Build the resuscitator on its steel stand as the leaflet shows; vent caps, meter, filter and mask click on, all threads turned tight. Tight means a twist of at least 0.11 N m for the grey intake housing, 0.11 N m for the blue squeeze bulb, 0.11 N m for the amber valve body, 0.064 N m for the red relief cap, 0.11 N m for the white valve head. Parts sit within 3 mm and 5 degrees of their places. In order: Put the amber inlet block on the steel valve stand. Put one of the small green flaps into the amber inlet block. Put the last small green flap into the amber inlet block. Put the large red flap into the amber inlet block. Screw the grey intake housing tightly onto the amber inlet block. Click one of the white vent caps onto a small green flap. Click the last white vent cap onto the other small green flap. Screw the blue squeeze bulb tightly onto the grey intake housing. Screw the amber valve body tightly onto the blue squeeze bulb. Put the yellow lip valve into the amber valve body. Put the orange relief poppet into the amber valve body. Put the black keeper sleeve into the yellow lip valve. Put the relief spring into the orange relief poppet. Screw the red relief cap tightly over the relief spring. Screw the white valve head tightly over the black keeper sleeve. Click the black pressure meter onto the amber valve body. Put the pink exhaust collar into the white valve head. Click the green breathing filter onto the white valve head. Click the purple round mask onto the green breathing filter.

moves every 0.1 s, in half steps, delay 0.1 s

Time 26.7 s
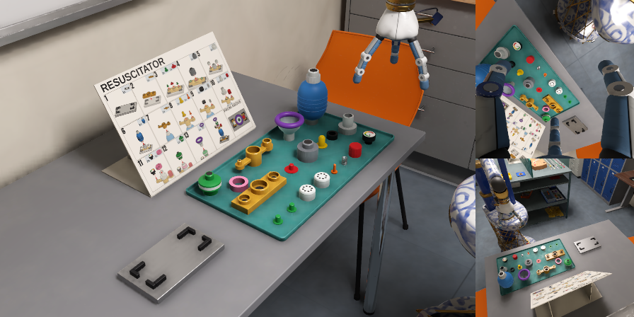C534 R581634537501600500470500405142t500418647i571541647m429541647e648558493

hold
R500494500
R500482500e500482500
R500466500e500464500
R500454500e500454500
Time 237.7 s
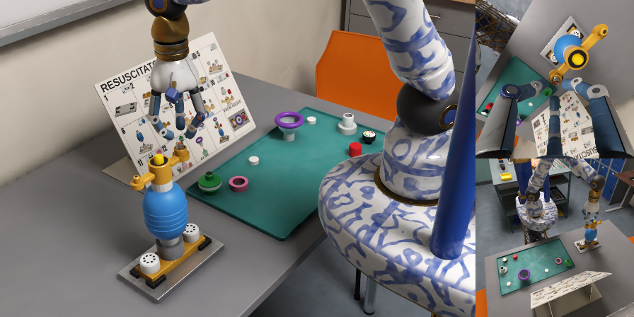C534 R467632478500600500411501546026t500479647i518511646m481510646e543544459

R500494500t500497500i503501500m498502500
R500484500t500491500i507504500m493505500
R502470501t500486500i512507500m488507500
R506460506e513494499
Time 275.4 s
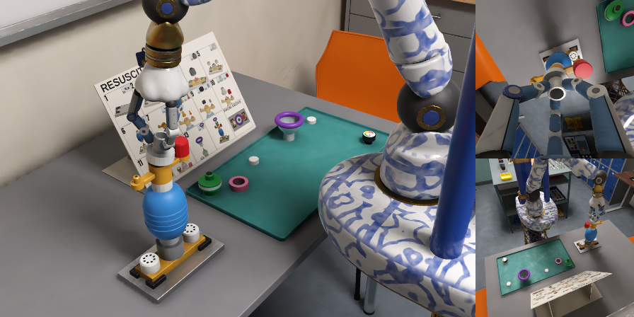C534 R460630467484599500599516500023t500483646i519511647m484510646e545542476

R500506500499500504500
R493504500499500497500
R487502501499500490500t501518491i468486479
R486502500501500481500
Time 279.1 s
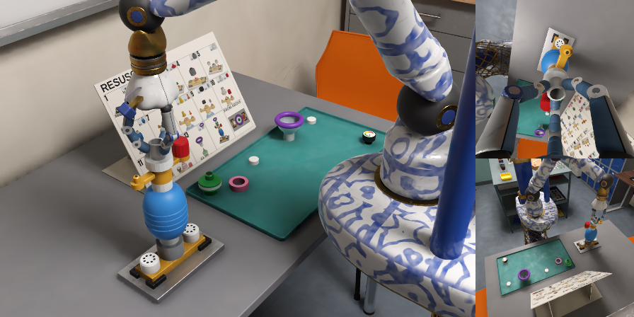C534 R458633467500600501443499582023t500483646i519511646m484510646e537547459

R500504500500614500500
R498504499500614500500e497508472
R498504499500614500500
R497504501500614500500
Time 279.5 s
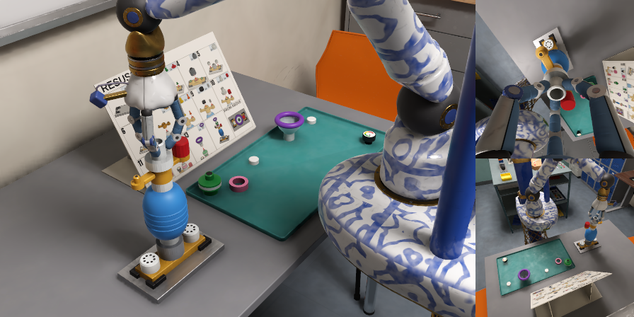C534 R458633466500600501521499598023t500483646i519511646m484510646e536549454

R499504502499614502500
R499504502499614502500t501516492i468486478
R499504502498614499500
R499504502498612499500e491518470
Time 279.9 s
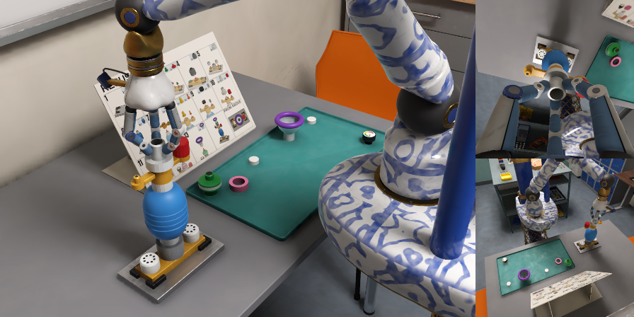C534 R457633466500600501586499551023t500483646i519511646m484510646e535551449

R498504503500610500500
R501504503500586500500
R501504503500558500500
R501504503500530500500
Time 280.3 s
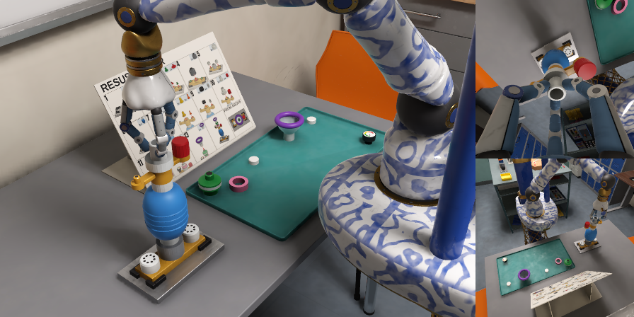C534 R457633467501600500599499485023t500483646i519511646m484510646e533554444

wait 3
R500504500t500508496i482493491m517494492
Rt500501500i499500500m501500500
Rt500499500i501500500m499500500
Rt500498500i501500500m499501500
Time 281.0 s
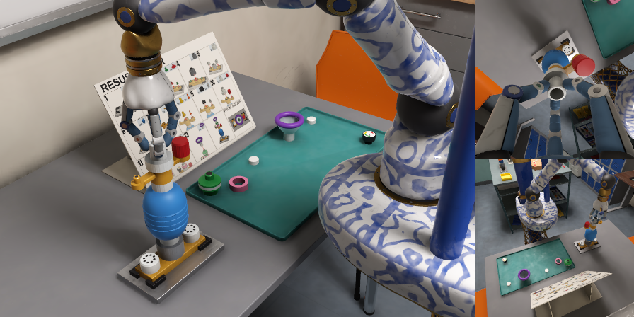C534 R457633467501600500597499477025t500482646i520512646m482511646e533554443

Rt500498500i501501500m499501500
Rt500498500i501501500m498501500
Rt500492500i505504500m494503500
hold
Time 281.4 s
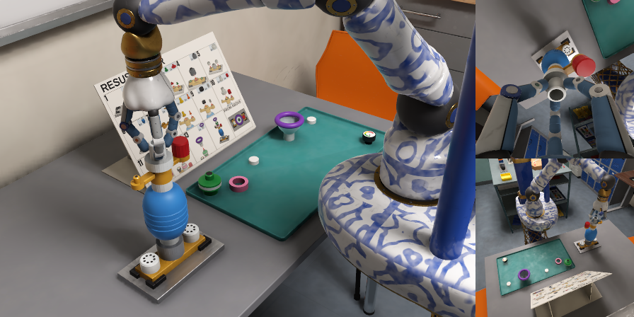C534 R457634467501600500597499477030t500479646i522512647m480512647e533554443

Ri503502500
Ri499500500
R502498501500492500500i499499500
R503494502500476500500t500499500
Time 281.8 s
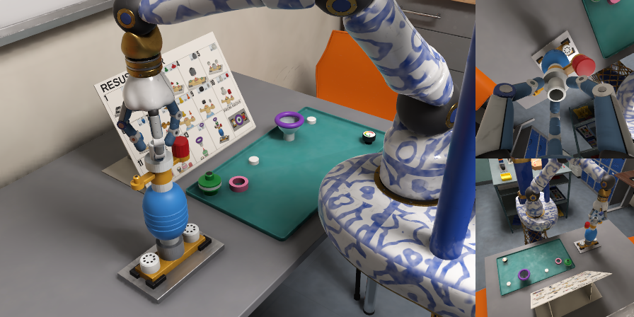C534 R457633467501600500597499477041t500472646i525515647m476514647e533554443

R503494502500452500500e506492506
R502496501500426500500
R501500498500404500500
R502500501502394501500
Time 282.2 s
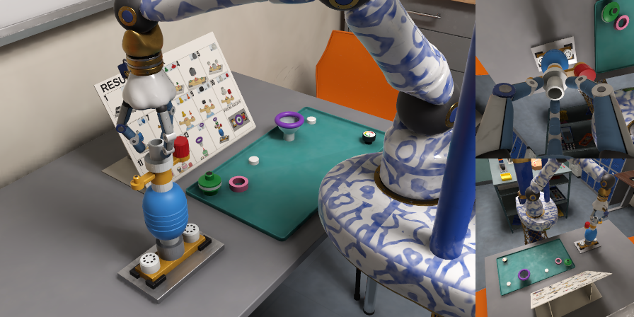C534 R457633467501600500598499519041t500471646i525514647m475514647e534553445

R502498501502390501500
R500498500500392500500
R499500502500390500500
R499500502500388500500
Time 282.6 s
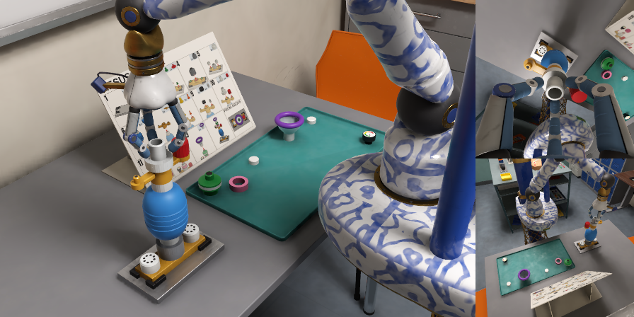C534 R457633467500600501555499584041t500471646i525514647m475514647e535550451

R500498500500390500500
R500498500500390500500
R502500501500392500500e504494515
R502500501500390500500
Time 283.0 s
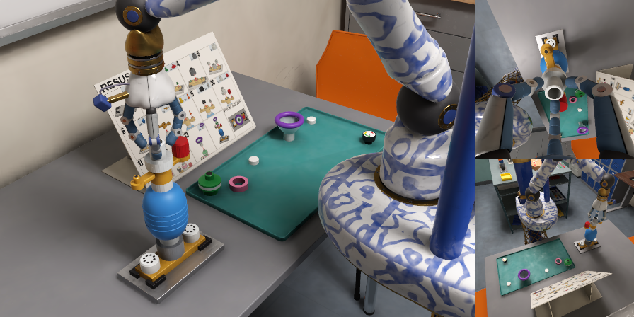C534 R457633467500600501476499597041t500471646i525514647m475514647e536548456

R501500498500392500500
R500498500502390501500
R499498502502390501500
R500500500500390500500
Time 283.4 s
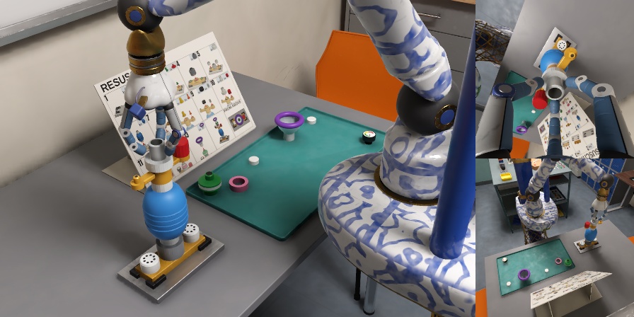C534 R457633467499600500414499551041t500471646i525514647m475514647e536547460

R500500500500390500500
R500500500500390500500
R500500500501390498500
R499500502503390499500
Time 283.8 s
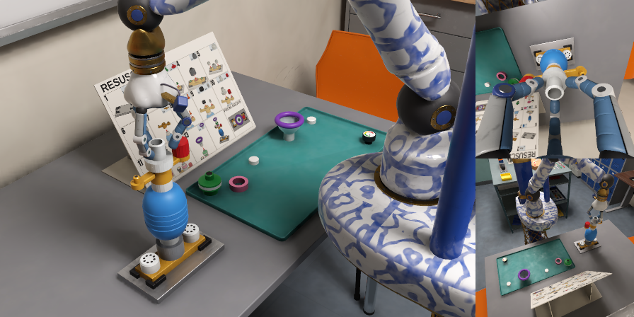C534 R457633467499600499404499472041t500471646i525514647m475514647e536546464

R500498500502390501500
R502498501500388500500e499500512
R502500501500390500500
R500500500500392500500
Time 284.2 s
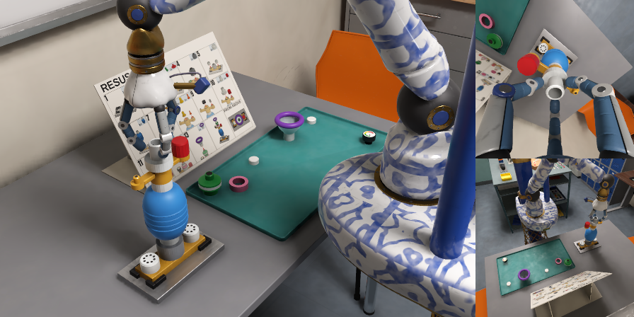C534 R458633467500600499455499411041t500471646i525514647m475514647e536546468

R500500500502392501500
R500500500502390501500
R500500500503390499500
R500498500501390498500
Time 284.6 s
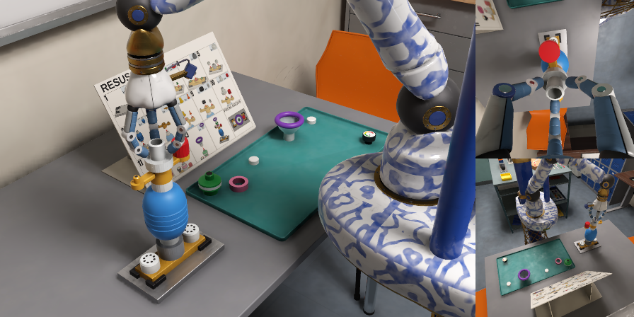C534 R457633467500600499532499405041t500471646i525514647m475514647e536547471

R500500500500390500500
R500500500500390500500
R502500501502404501500
R502500501502430501500e501500503
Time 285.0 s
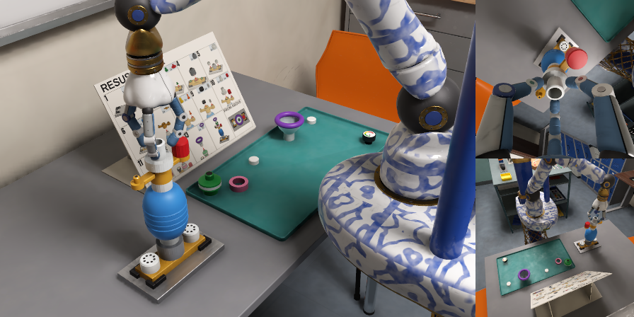C534 R457633467501600500590499457041t500471646i525514647m475514647e535547475

R500500500500458500500
R500500500500482500500
hold
hold
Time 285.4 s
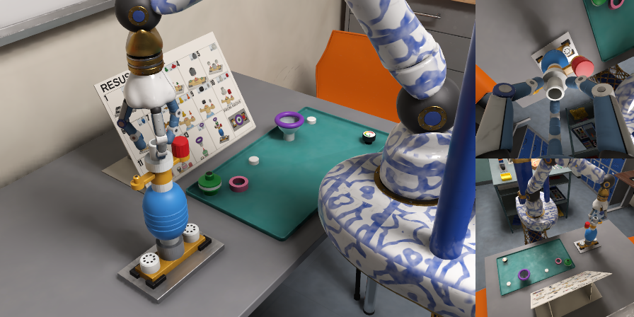C534 R457633467501600500598499483041t500471646i525514647m475514647e535547476

hold
R500502500t500505500i495497500m505497500
Rt500510500i490495500m510494500
R500502500t500511500i490495500
Rt500505498i492496497m507496497
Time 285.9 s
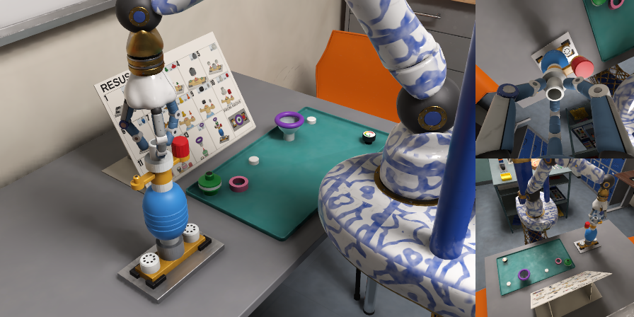C534 R457633467500600500598500482028t500478646i519511647m481511647e535547476

Rt500511494i484491490m516490490
R500500500500504500500t500519489i475485482m526485482
R500500500500520500500i476487484m524486484
R500498500500544500500t500514494i482490490m519489490
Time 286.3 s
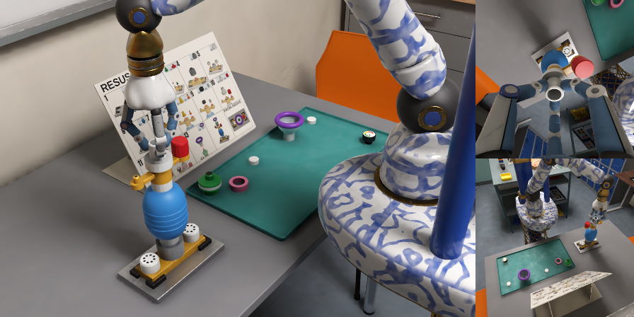C534 R457633467501600500598499480023t500480645i517509645m483510646e535547476

R500498500500574500500
R500498500497598501500
R502498501497608501500t500516492i480488488m521488487
R502500501498612499500t500519490i477487485m524486484
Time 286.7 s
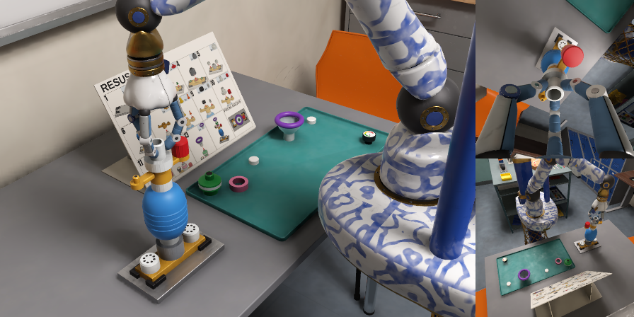C534 R457633467500600499571499429024t500480646i517509646m483510646e535547474

R500500500500614500500t500521489i475486483m526485482
R500500500500612500500
R500498500498612499500
R500498500498610499500e501500477
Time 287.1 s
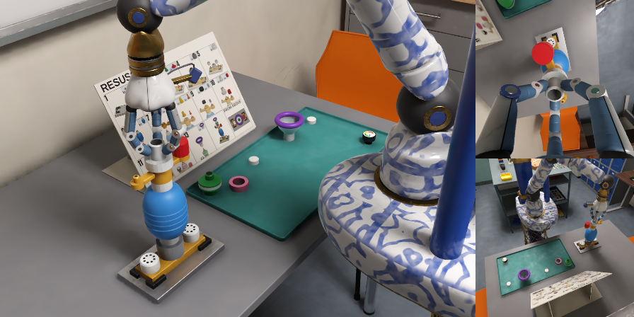C534 R458634467500600499495499400023t500480645i517510645m483510646e536547471

R500500500500612500500
R503500499500614500500
R502500501499612502500
R500500500497612501500
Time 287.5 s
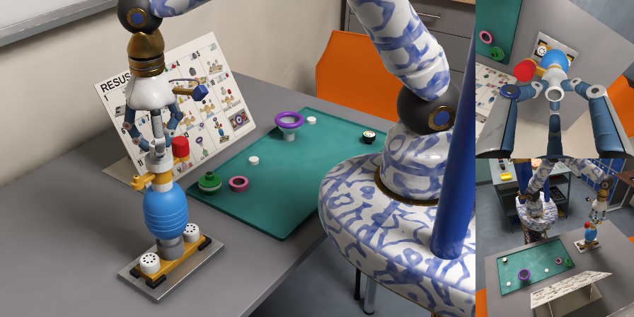C534 R458634467500600500424500435023t500480645i517510645m483510646e536547466

R500500500498612499500
R500500500498612499500
R500500500500612500500
R502500501500612500500e502502475
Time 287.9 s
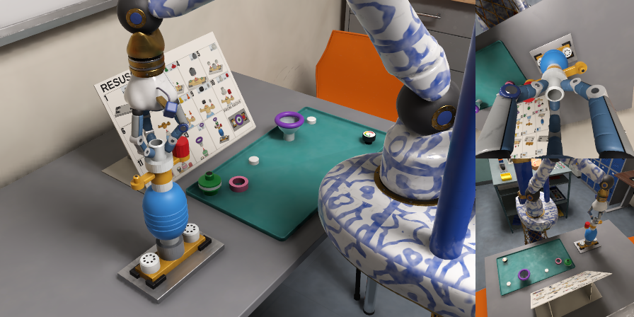C534 R457634467500600500401500513023t500480645i517510645m483510646e536547463

R502500501499612502500
R500500500499612502500
R500500500500612500500
R500500500500612500500
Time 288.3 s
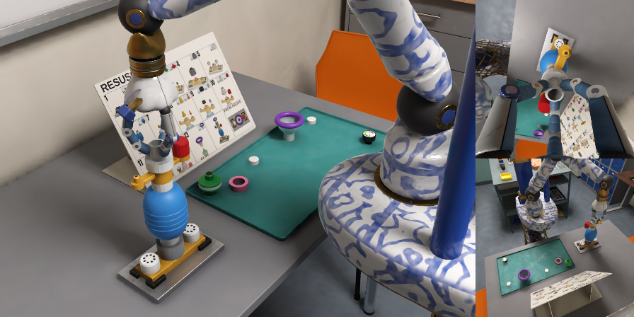C534 R458634467499600500442499582023t500480645i517510645m483510646e536548459

R500500500500612500500
R500500500499614502500
R500500500499610502500e497510472
R502500501500612500500
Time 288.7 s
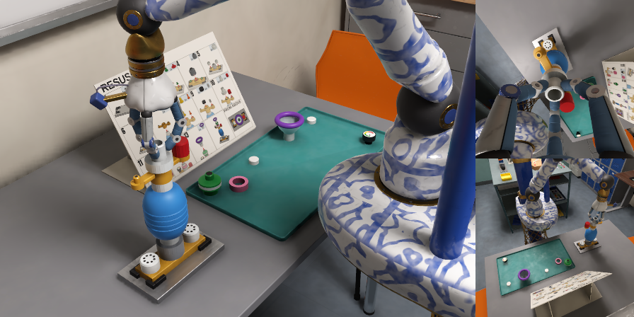C534 R457634467500600501521499598023t500480645i517510645m483510646e535549454

R500502500498612499500
R499502502500612500500
R502502501500612500500
R501502498500608500500
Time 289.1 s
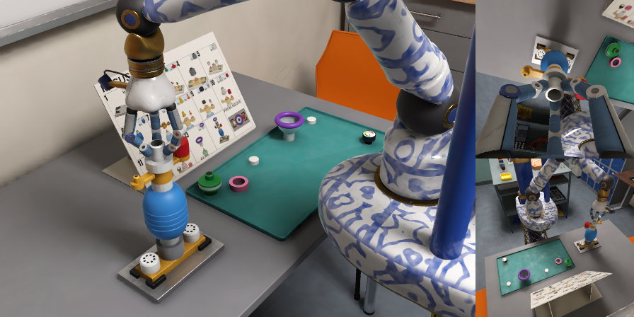C534 R457634467500600501586499552023t500480645i517510645m483510646e534551449

R500502500500592500500
R499500502500572500500i474487483m524483483
R502500501500554500500e494512479
R500500500498542499500i471492483m521478483
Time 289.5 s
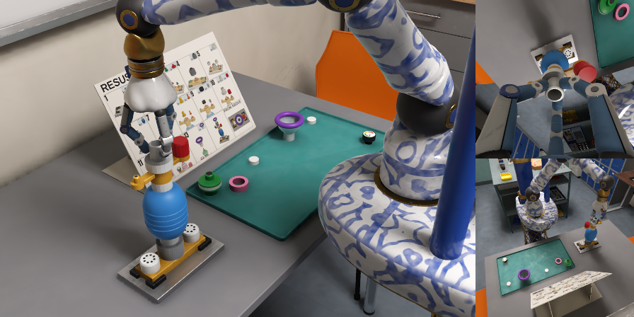C534 R457634467500600500600500492023t500480645i519505645m486514645e534553444

R500500500500522500500e496510485
R501500503500508500500i470494483m519477483
hold
Ri470495483m519476483
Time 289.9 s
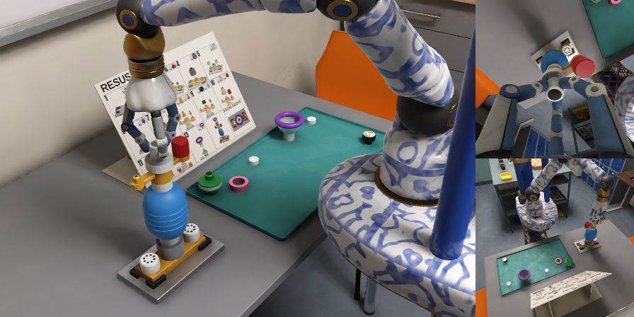C534 R458634467500600500598500478023t500480645i519505645m486513645e533555441

R500500500
Ri469495483m519476483
Rt500511495i485495493m512489493
Rt500501500i500499500m501500500
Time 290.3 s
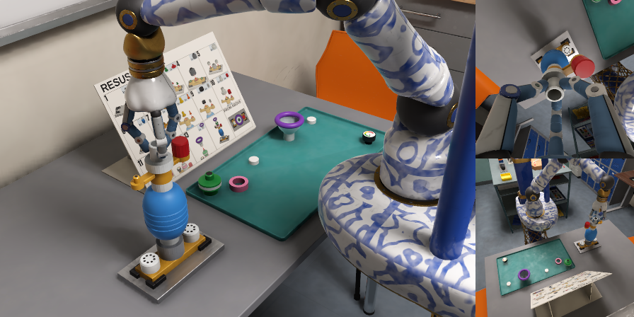C534 R458634467501600500598499478023t500480645i518506645m485512645e533555441

Rt500499500i501500500m500501500
Rt500499500i501501500m498500500
Rt500498500m498500500
Rt500498500i501502500m498500500
Rt500494500i504506500m493501500
Ri504506501m493500501
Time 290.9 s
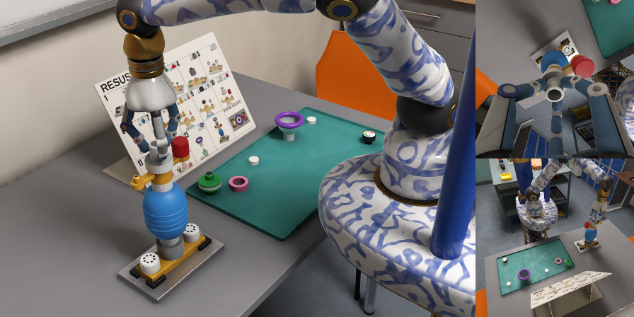C534 R458634467501600500597499478030t500477646i522507646m483515646e533555441

Rt500496501i503505501
Ri501503501m497500501
R500496500m498500500
R500490500
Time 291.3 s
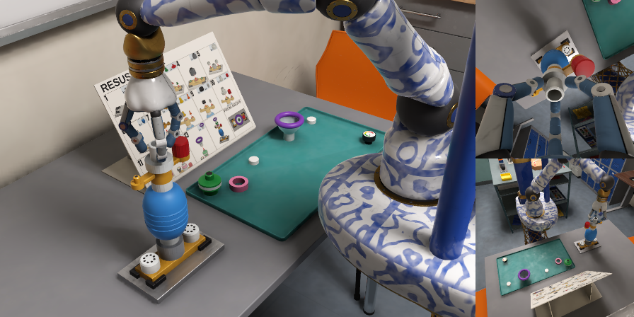C534 R458634467501600500597499478040t500472647i525513647m476515647e533555441

R502480501i500501500
R502474501
R500474500
R500478500
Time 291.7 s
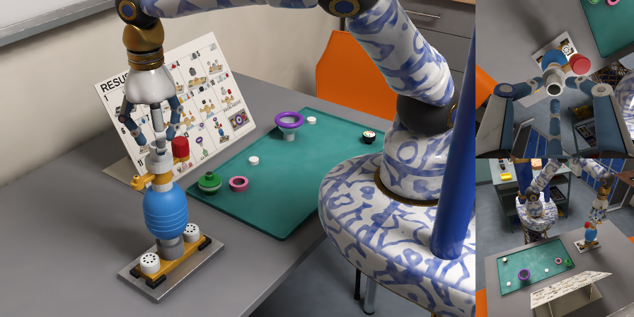C534 R458630467500600500597500478041t500472647i525514647m475515646e534554442

R500486500
hold
hold
hold
R500492500t500494500i505503500m495502500
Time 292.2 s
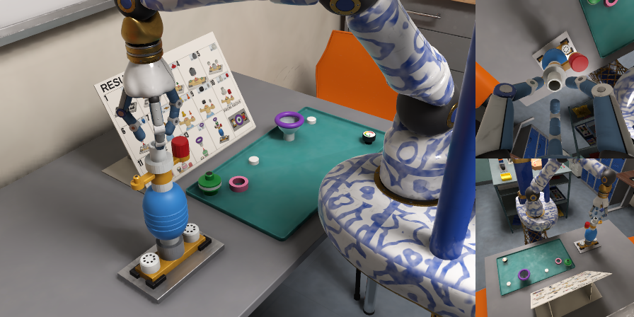C534 R458628467501600500597499478041t500472647i525514647m475515646e534554442

R502482501t500491500i508505500m492504500
R502468504i507504500
R507458507m496502500
R523460520500496500500
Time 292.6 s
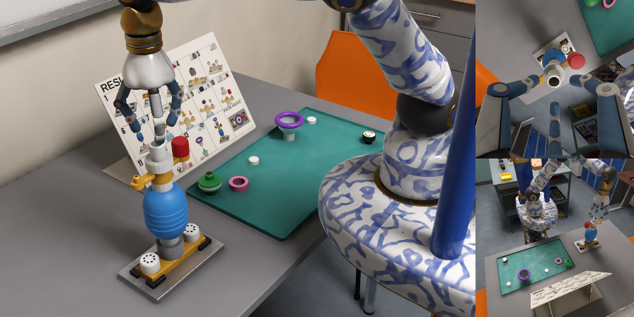C534 R458623467500600500598500478057t500463647i531518647m468518647e535553443

R539468536500492500500
R557480552500486500500
R570488564501482498500
R579494572501480498500
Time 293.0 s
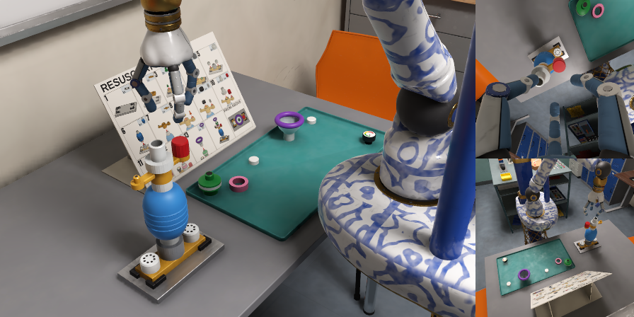C534 R467617476500600500599500485058t500463647i532519647m468518647e542547447

R583502574501480498500
R584508575501478498500
R584510575501478498500e567470559
R584514575501478498500e569476566
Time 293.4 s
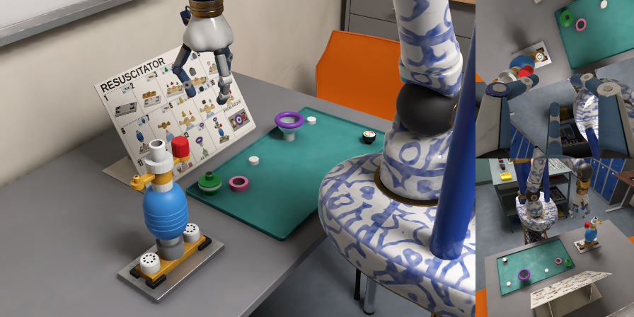C534 R485617491500600500600500501058t500463647i532519647m468518647e557539459

R583518574501478498500e574482580
R583520574501478498500e581490598
R583520577500480500500e587500604
R583524574500480500500e581510590
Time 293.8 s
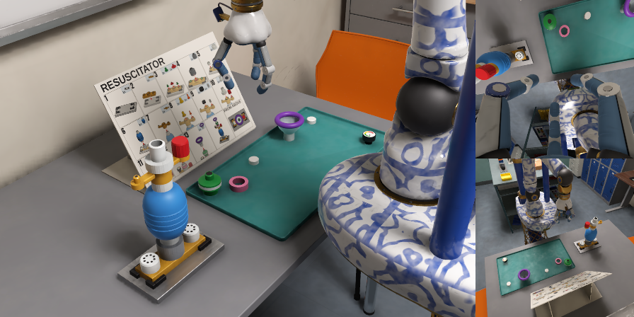C534 R503621507500600500599500517058t500463647i532519647m468518647e573535476

R583526574503478499500e578514571
R580528571503478499500e570518554
R578530571501478498500e563520542
R581532573501478498500e559522537
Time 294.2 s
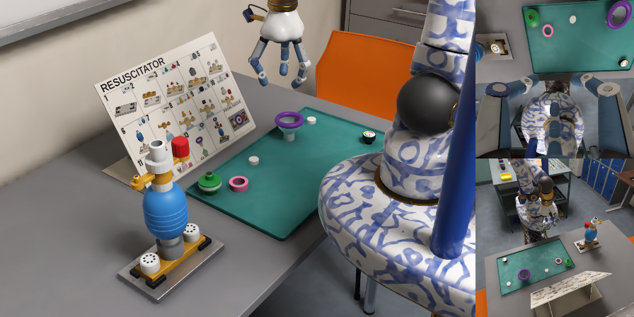C534 R520627522500600500595500532058t500463647i532519647m468518647e590537493

R581534573501480498500e555522532
R580536571503480499500e553524528
R579540569503478499500e549526528
R578542571501478498500e548530529
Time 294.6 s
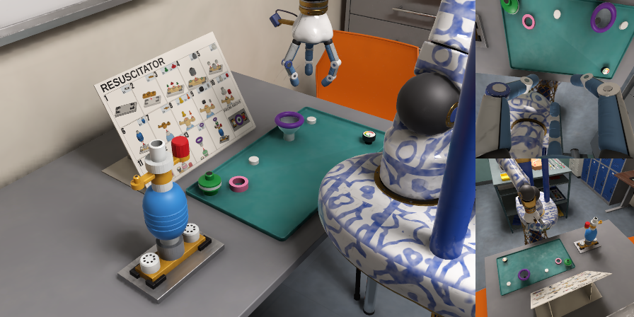C534 R538635537499600500588501547058t500463647i532519647m468518647e603543500

R576544570501480498500e545532530
R574548569504480498500e545534530
R575550567504478498500e544538532
R575556567501478498500
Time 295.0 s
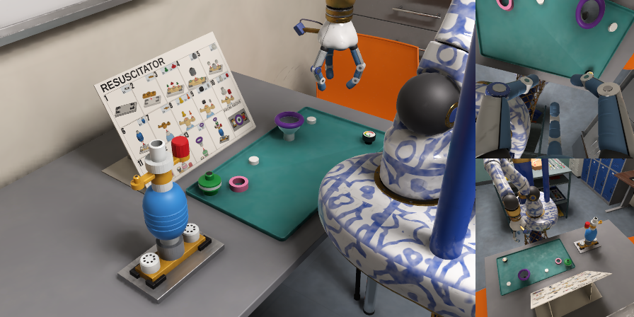C534 R554645552500600500580500561058t500463647i532519647m468518647e614550507

R572558565501480498500
R569564563503480499500
R564568559503478499500
R562576558503478499500e535560538
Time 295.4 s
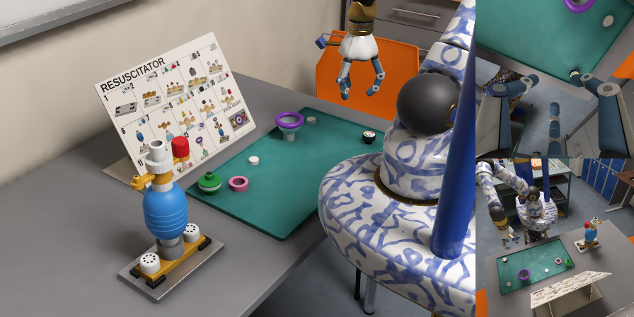C534 R569658565499600500569501572058t500463647i532519647m468518647e623560515

R557582552501480498500e530562537
R548588544502482497500e523562537
R539590536504486498500
R527582525503490499500
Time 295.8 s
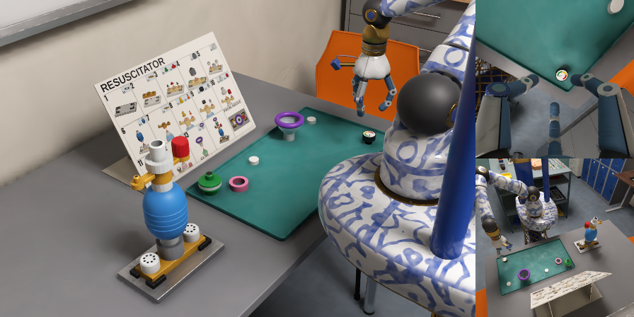C534 R580676575500600500557500582058t500463647i532519647m468518647e630574523

R516570516503494499500
R509554508
R504538505
R502522501
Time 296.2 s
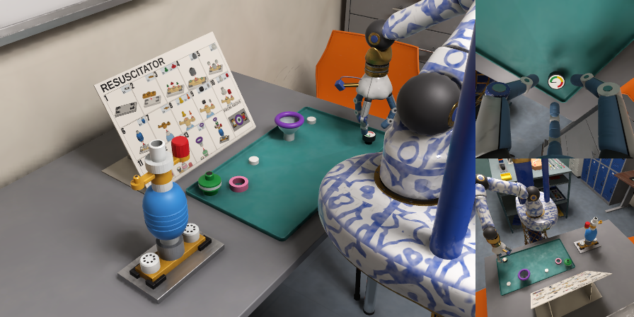C534 R583690577500600500554500584058t500463647i532519647m468518647e631583528

R500514500
hold
hold
hold
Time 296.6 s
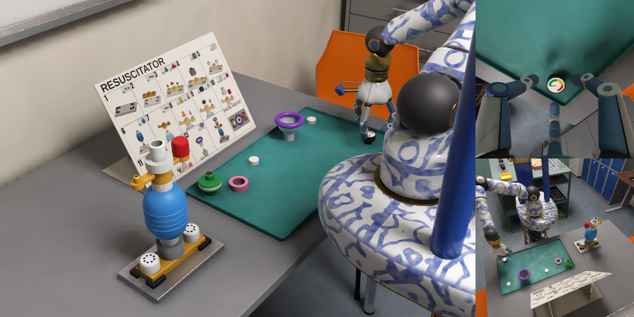C534 R583693577500600501554499584058t500463647i532519647m468518647e631585530

R501506503498500499500t500503500i497498500m502499500
R499512504t500505500i495497500m504498500
R501518503t500505500
R502520501t500505500i495497500m504498500
R500520500t500505500i495497500m504498500
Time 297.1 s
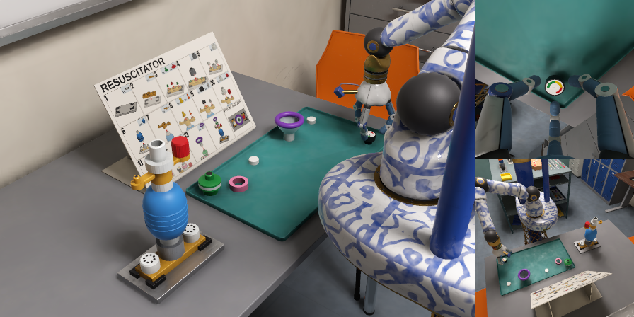C534 R583695578500600500554500584050t500467647i528516647m471517647e631587531

R499514502t500505500i495497500m504498500
R500506500t500505500i495497500m504498500
R500502500t500505500i495497500m504497500
Rt500505500i495497500m504497500
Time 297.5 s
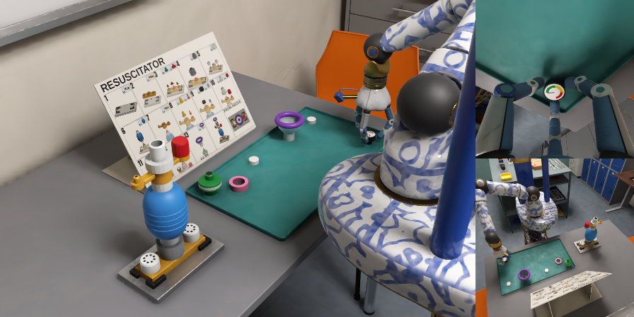C534 R583698578500600500554500584039t500473647i523513647m475515646e630589532

Rt500505500i495497500m504497500
Rt500501500i498499500m501500500
Rt500511495i486492493m514492494
Rt500522489i473484483m527485484
